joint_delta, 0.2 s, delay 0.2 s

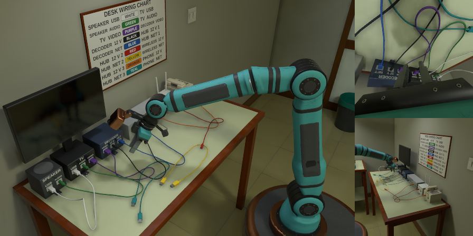R joints 11 7 102 11 41 -21, 819 -115 108, 51 3 -86, -6 100 0, 27. Base. Camera 723 928 915, -8 -84 -54, -100 9 0

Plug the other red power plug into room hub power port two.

R592430577627609159500 B500500500
